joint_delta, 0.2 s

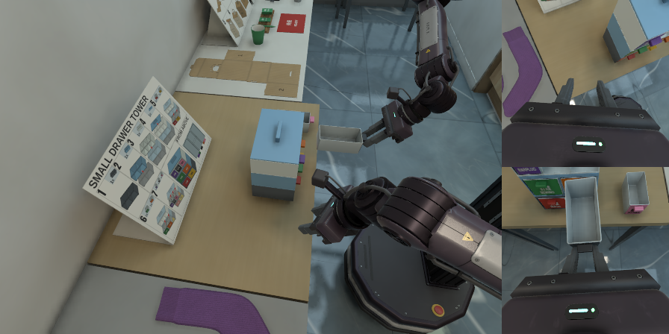R joints 49 47 -106 128 3 -77 -85, 368 -79 143, 61 4 -79, 7 -100 0, 27. L joints 29 61 -33 107 -64 -24 -98, 526 258 216, 44 -24 -87, -48 -88 0, 44. Torso joints 860. Base. Camera 585 577 812, 13 -59 -79, -98 -17 -4

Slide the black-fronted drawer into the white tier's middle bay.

R450438588472463470473474 L499501500502500500501500 B500500500
